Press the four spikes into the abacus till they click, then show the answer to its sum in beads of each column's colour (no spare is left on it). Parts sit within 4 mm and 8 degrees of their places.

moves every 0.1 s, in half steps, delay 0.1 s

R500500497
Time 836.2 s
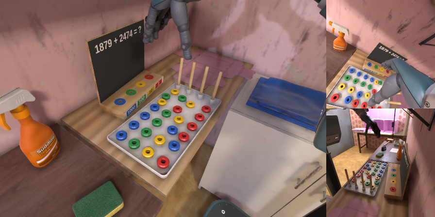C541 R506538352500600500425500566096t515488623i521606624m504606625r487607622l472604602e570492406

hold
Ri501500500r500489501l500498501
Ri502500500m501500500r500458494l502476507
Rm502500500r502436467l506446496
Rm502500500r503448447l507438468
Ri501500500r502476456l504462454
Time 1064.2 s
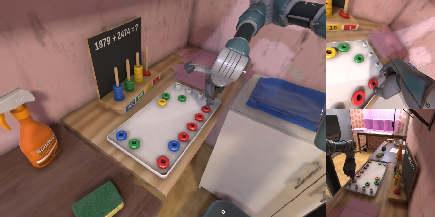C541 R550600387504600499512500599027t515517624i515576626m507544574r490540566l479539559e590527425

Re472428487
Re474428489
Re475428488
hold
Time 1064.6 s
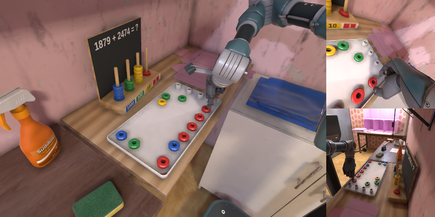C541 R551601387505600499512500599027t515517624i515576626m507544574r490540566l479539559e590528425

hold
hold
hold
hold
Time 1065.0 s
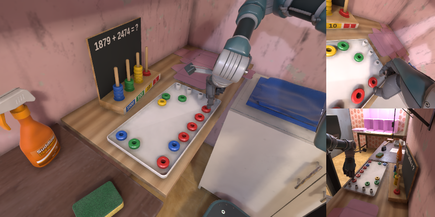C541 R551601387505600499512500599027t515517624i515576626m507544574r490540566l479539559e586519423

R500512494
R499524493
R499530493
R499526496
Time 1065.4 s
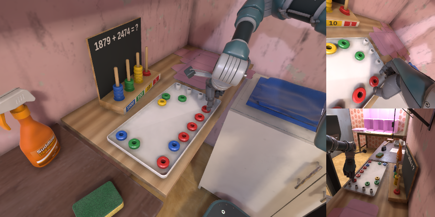C541 R551604386505600499512500599027t515517624i515576626m507544574r490540566l479539559e585520423

R502524496
R500522497500500500500
hold
R500504497
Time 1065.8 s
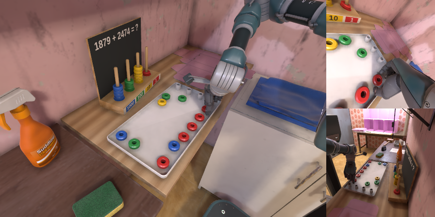C541 R551609386506600499512500599027t515517624i515576626m507544574r490540566l479539559e584524422

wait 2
Rt500506500i499494500
Rt500511500i499488500
Rt500504499i500496499
Rt501500500i500498500
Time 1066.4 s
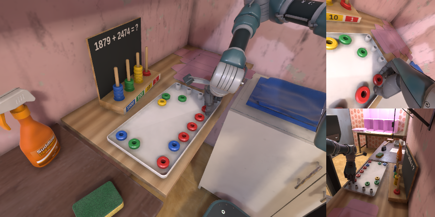C541 R551609386505600499512500599020t515522624i515571626m507544574r490540566l479539559e584524422

Rt501503499i501494499
Rt501508499i501490498m500500498r500500498l500500498
Rt501512498i502486497m500500497r500500497
Rt501512498i502488497m500500497l501500497
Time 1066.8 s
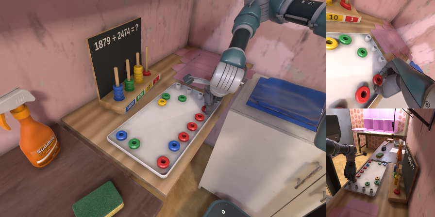C541 R551609386505600499512500599017t515523624i515568625m507544573r490540566l479539559e584524422

R500490497m500500497r500500497
R499472499m500500497r500500497l501501498
R491456505i501489497m500500497l501501498
R482452516m500500497r500500497l500500498
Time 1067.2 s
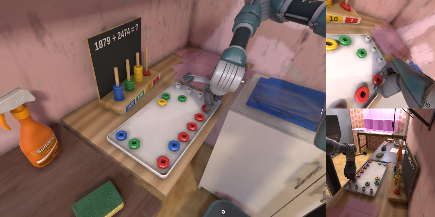C541 R551607386505600499512500599017t515524624i516567625m507544569r490540562l479540556e584523423

R465454532500498500500m500500497l500500498
R448454550
R437454561499496501500t501512497m500500497r500501497l500501498
R432454565499496501500
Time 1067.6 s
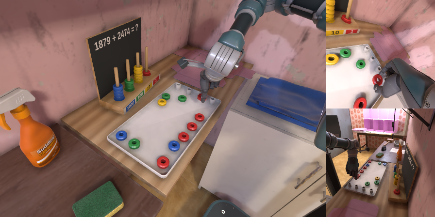C541 R544597393505600499512500599017t515523624i515567625m507544566r490540559l479540554e588515424

R432454565500496500500
R429456565m500501498r499501499l500501499
R429458565501496501500
R429458565501496501500
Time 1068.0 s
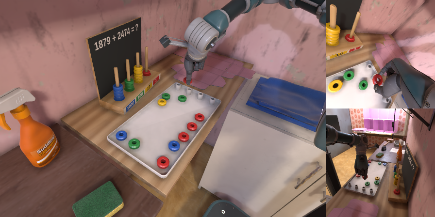C541 R530588407506600498509501600017t515524624i515567625m507544563r490541557l478541552e590510424

R432456565r500502499l500500499
R432456565500498500500
R431456566
R429458565501496501500
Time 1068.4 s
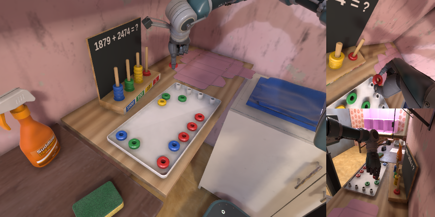C541 R516579421506600498507501600017t515524624i515567625m507545562r490543556l478542551e587507422

R431460564
R435460559
R445466550503498500500
R459474535
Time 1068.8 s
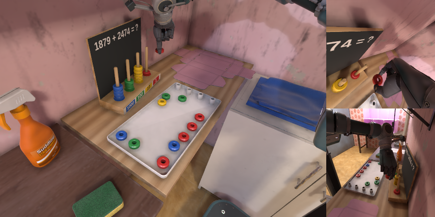C541 R501571434506600498505501600017t515524624i515567625m507545562r490543556l478542551e580506418

R475484520
R491492508
hold
hold
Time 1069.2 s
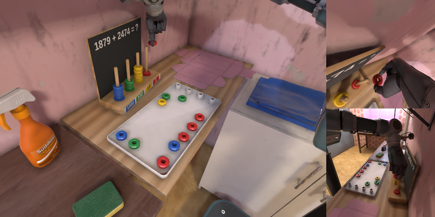C541 R495567440506600499504501600017t515524624i515567625m507545562r490543556l478542551e575506415

hold
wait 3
R499500496
R493500495
R489500494
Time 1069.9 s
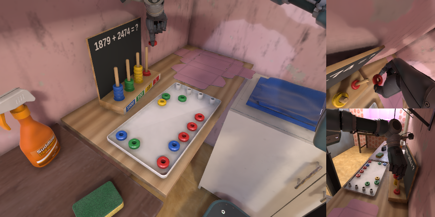C541 R495567440505600500504500600017t515524624i515567625m507545562r490543556l478542551e575506415

R489500491
R490500493
R492500494
R492500494
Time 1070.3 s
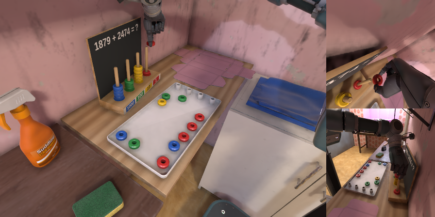C541 R493568439505600500504500600017t515524624i515567625m507545562r490543556l478542551e573507414

R490500493
R489500494
R489500494
R490500493
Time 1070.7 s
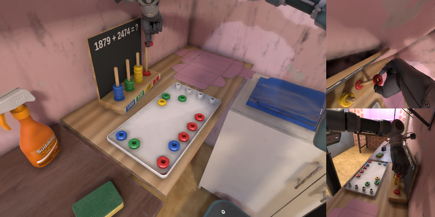C541 R491568439505600499504500600017t515524624i515567625m507545562r490543556l478542551e571507413

R490498493
R492500494
R496504496
R500508497
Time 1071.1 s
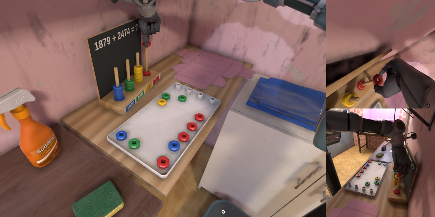C541 R489568438505600499504500600017t515524624i515567625m507545562r490543556l478542551e569508411

R501510499
R503510497
R502510496
R502508496
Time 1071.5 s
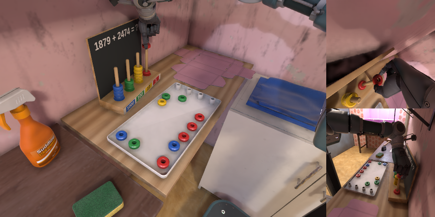C541 R489570438505600500504500600017t515524624i515567625m507545562r490543556l478542551e569509411

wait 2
R500498497
hold
R500504497500500503500t501510498i501491498
R502512496500500508500t501508498i501493498
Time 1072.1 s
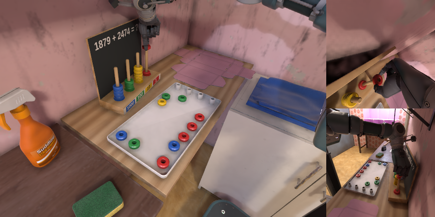C541 R489571438505600500504500600017t515524624i515567625m507545562r490543556l478542551e569509411

R506518497502500517500t501507499i501493499m500500501
R506518497503500527500i501494499r500500501l501500501
R507518499501500531500t500506499m500500502r500499501
R506520497501500531500r500499502l501499502
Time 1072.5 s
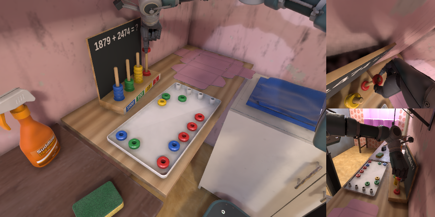C541 R489575438494600500504500600018t516523624i515568626m507545563r490543556l478542551e574510415

R506524497501500531500t500506499i500495499m500500502
R506530495503500533500
R506542495502500528500t501505499m500499502r500500501l500500501e530520518
R504554496501500521500e519528512
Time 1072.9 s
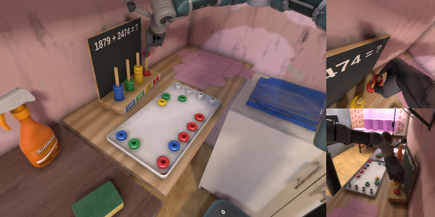C541 R489579438472596501504500600018t515523624i515568626m507545565r490542558l479541553e583513421

R503562497501500513500
R500562497
R500554497
R500540497r500499501
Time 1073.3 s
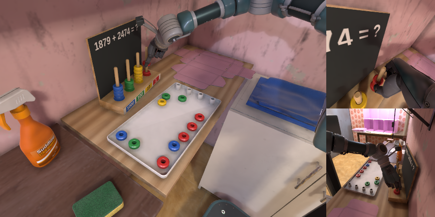C541 R489591438462593501504500600017t516523624i515568626m507544566r490542559l478541553e585519423

R500526497
hold
hold
hold
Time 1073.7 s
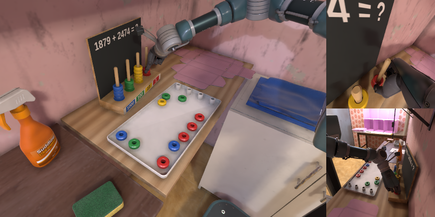C541 R489598438462593501504500600017t516523624i515568626m507544566r490541560l478541553e584523422

hold
hold
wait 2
Rt500503500i501498500
Rt500501500i500500501
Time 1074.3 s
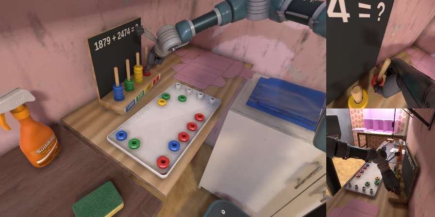C541 R489598438462593501504500600017t516523624i515568626m507544566r490541560l478541553e584523422

R501498499t500499500i500501500
Rt500498500i500501500
Rt500498500i500502499
Rt500497500i500503500
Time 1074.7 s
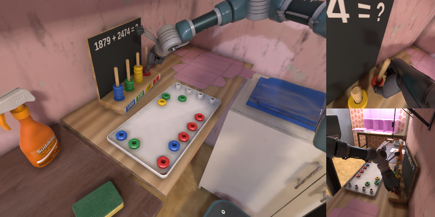C541 R489597438462593502504500600020t515521624i515569626m507544566r490541560l478541553e584523422

Rt500495500i500507500m500500503r500500502l500500502
Rt500496500i500506500m500500505l500500503
Rt500499500m500500506
Rm499500505r500500502
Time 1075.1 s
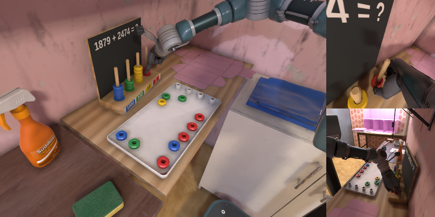C541 R489597438462593502504500600027t515517624i515575626m507544569r490541561l478541555e584523422

R510492496r500500502l500500502
R529480496
R543472488m500500501r500500502
R551476472r500500502l500499501
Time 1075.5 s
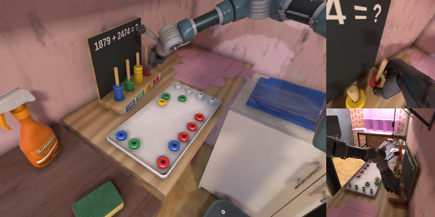C541 R492596438462593502504500600027t515518624i515577626m506544574r490541563l478541557e586521424

R555490450500502500500
R561500428r500499501
R566506412500502500500r500499501l501499501
R569510407499504499500
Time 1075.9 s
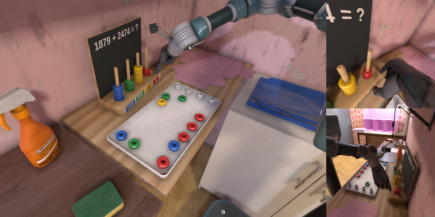C541 R503593429462592502505500600027t515518624i515577626m506543574r490541565l478540558e594519426

R568512405499504499500e504500502
R565514405501504499500
R565512405501504499500
R566514404
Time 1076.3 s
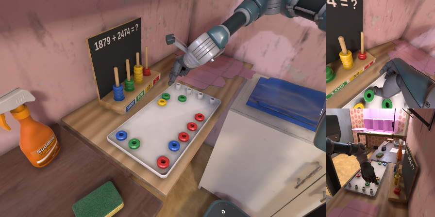C541 R517595411462592503508500600027t515518624i515577626m506543574r490540566l479539559e595519427

R566514404499502499500
R565514402499504499500
R565514405e456530481
R561512406500502500500e435508470
